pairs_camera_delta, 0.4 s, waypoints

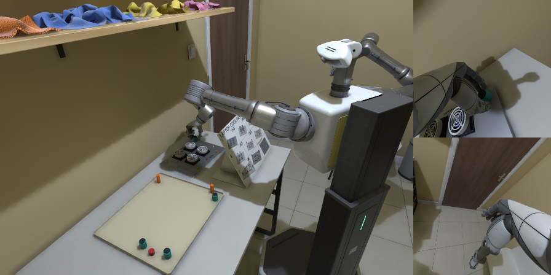R 803 -368 1504, 5 87 49, -46 -42 79, 104, tips 9 -10 133, 25 112 135, 7 113 135, -11 113 131. L -70 -1 1592, 6 87 49, 87 19 -45, 33, tips 15 -26 134, 26 -74 135, 7 -76 135, -11 -45 66. Base. Camera 819, -5 -87 -49

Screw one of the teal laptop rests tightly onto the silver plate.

R: position x=+0 y=+0 z=+0 rotation rx=-0.1 ry=+0.0 rz=+0.0 | L: position x=+0 y=+0 z=+1 rotation rx=-2.8 ry=-42.2 rz=-23.1 grip=+1 thumb thumb_x=+0 thumb_y=+0 thumb_z=+0 index index_x=+0 index_y=+0 index_z=+0 middle middle_x=+0 middle_y=+1 middle_z=+0 ring ring_x=+0 ring_y=+1 ring_z=+5 | base forward=+0 left=+0 turn_left=+0.0
